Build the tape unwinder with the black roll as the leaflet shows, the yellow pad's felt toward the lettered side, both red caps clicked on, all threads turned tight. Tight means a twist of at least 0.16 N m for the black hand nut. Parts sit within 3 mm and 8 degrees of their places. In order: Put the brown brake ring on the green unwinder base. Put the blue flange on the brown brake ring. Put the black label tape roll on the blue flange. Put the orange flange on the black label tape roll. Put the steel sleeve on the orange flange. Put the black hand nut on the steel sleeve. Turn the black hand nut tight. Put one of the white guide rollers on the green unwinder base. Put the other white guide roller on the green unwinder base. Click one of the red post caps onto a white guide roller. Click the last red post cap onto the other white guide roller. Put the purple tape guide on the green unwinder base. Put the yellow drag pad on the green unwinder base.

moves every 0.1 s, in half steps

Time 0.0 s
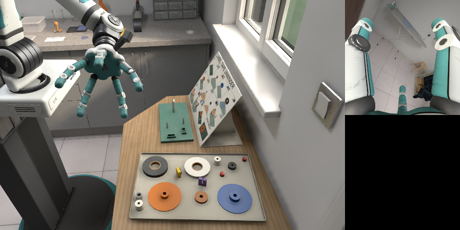C538 R459585372509526404401515495158t500410647i585472647m553573647r447573647l415472647e372512454

R498500500
Ri502499499l498499499
Ri510497495l490497495
R499498498i519494489l481494489
Ri518494489l482494489
Ri516495489l484495489
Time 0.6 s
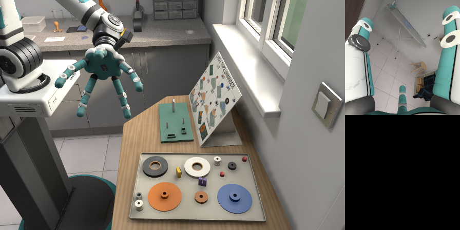C538 R459585372509526404401515495158t500410647i603467637m553573647r447573647l397467637e372512454

Ri512496491l488496491
Ri507498494l493498494
Ri504499496l496499496
hold
B502496500
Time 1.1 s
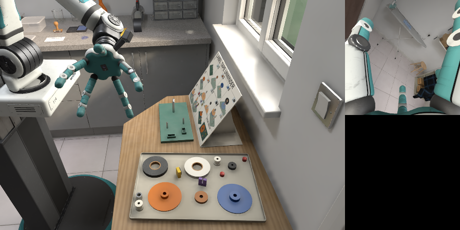C538 R459585372509526404401515495158t500410647i612464629m553573647r447573647l388464629e372512454

B508485500
B516471500
B523460500
B527453500
B527452500
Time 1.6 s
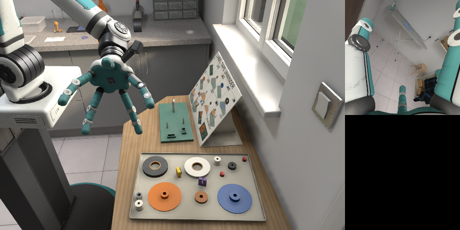C538 R468585353509526404401515495158t500410647i612464629m553573647r447573647l388464629e380512438

B524456500
B519465500
B512478500
hold
hold
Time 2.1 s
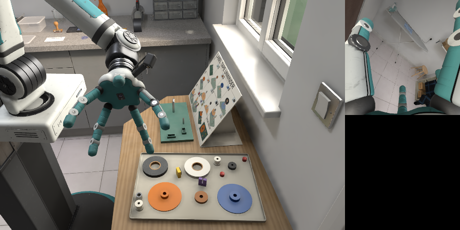C538 R475585340508526404401515495158t500410647i612464629m553573647r447573647l388464629e387512422

hold
hold
hold
hold
hold
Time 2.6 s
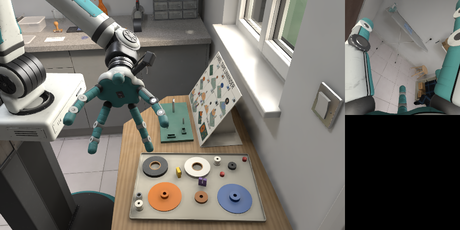C538 R475585340509526404401515495158t500410647i612464629m553573647r447573647l388464629e388512422

hold
hold
R498506500
R499518498e500518500
R499534498e500536500
R498548500e502546499
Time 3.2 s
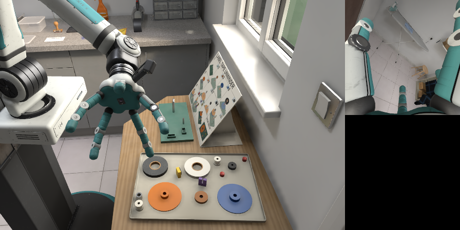C538 R474590340509526404401515495158t500410647i612464629m553573647r447573647l388464629e388515422

R498552500e506544499
R498548500e504542499
R499540498e500540500
R498536500e498540501
R498534500e496542501
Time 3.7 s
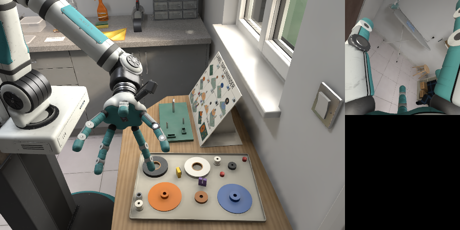C538 R474603340509526404401515495158t500410647i612464629m553573647r447573647l388464629e389526422

R498526500e491540502
Re493524502
hold
hold
hold
hold
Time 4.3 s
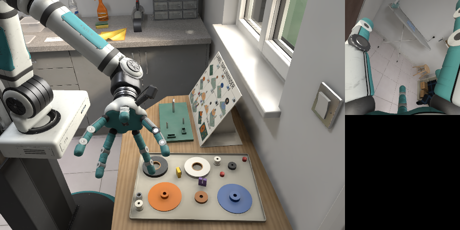C538 R474605340509526404401515495158t500410647i612464629m553573647r447573647l388464629e388532422

R504522501510506494500t500502500m499498500r501498500
R511546505520512486500t500506500m497496500r503496500
R520570509529520480500t500509500m495493500r505493500
R525584516537526476500t500510500m494492500r506492500
R531598526542530473500t500510500m494491500r506491500
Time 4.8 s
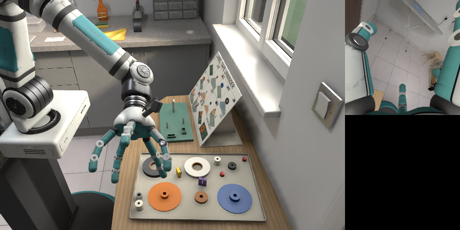C538 R478619343500544410405528513146t500419647i613464629m548566647r452566647l388464629e397533420

R533602535544534470500t500507500m494491500r506491500
R537602542544536470500t500506500m494491500r506491500
R540598547542538471500t500505500m493491500r507491500
R543596552540540473500t500506500m493491500r507491500
R544592556538540472500t500507500m493491500r507491500
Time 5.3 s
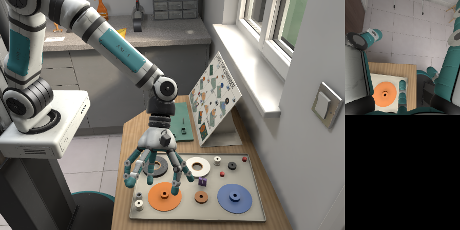C538 R489647355490575435426538556117t500430647i613464629m538552647r462552647l388464629e415539416

R547588559538542472500t500508500m493491500r507491500
R549584561537544474500t500508500m493491500r507491500
R554580565537544474500t500508500m493491500r507491500
R556578565535546475500t500508500m493490500r507491500
R560574566534548477500t500508500m493490500r507490500
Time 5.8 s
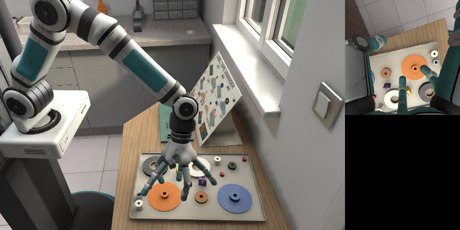C538 R503670373490594467465527590087t500442647i613464629m528539647r472539647l388464629e431548412

R563572565534548477500t500509500m496494500r506491500
R560564560532546479500t500510500m497495500r503495500
R555554552529544482500t500511500m498497500r502497500
R545540542524536487500t500511500
R532530530517526490500t500504499m497496499r503496499
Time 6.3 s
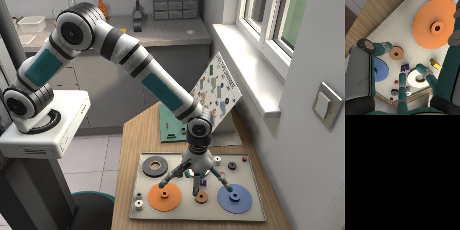C538 R519687389497600496507504600064t500457647i613464629m523531647r477531647l388464629e443559410

R515514514t500511496i499500502m493490496r507491496l501500502
R503502503503504497500t500503500i501500500m499500500r500500499l499500500
Rt500505499i499500501m498498499r501498499l501500501
Rt500498502i499500500m503505502r497505502l501500500
Ri499500500l501500500
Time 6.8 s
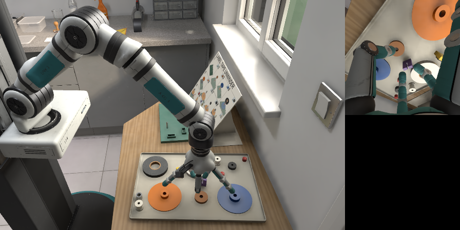C538 R521689391500600500513500599053t500464646i612464630m520527646r480528645l388464630e445561409

Ri501500499r498503501l499500499
R496498499
hold
hold
hold
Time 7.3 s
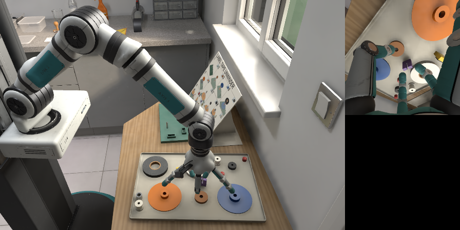C538 R521689391500600500513500599059t500462647i613464629m522530647r478530646l387464629e444561409

R504512493500498500500
R510528484502494500500
R512544482
R512548486500498500500
R506542493
